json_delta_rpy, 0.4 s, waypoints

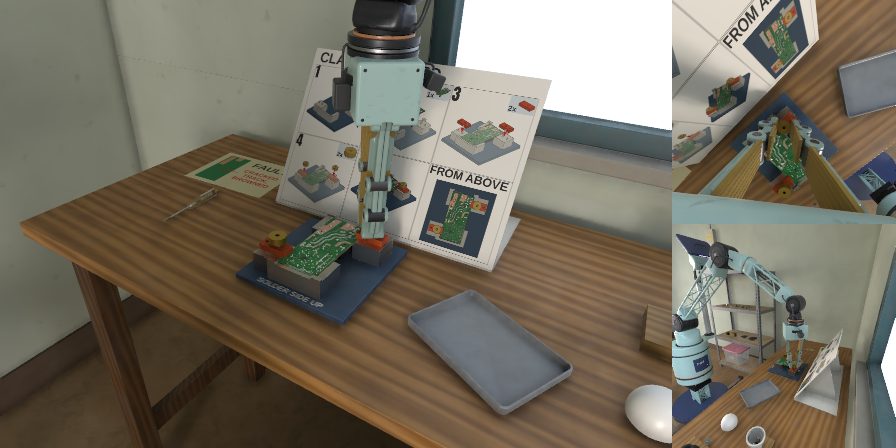R 942 64 81, 0 1 -100, -78 -62 -1, 26. Camera 388 -218 440, 73 45 -51, 54 -84 1

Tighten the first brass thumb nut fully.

{"arm": {"position": {"x": 0.0, "y": -0.1, "z": 0.1}, "rotation": {"roll": -0.2, "pitch": 0.2, "yaw": -37.9}, "grip": 0.07}}
